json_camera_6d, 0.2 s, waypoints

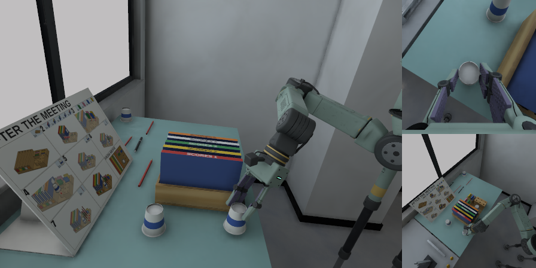R 105 189 607, -51 85 15, -46 -41 79, 42. Base. Camera 1269, 10 -91 -41
{"arm": {"position": [0.105, 0.189, 0.607], "rotation": [-0.732, -0.336, -0.593, -0.455, -0.407, 0.792], "gripper": 0.042}, "base": [0.000, 0.000, 0.000]}

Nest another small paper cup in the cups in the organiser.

{"arm": {"position": [0.111, 0.152, 0.591], "rotation": [-0.723, -0.395, -0.567, -0.427, -0.390, 0.816], "gripper": 0.041}, "base": [0.000, 0.000, 0.000]}
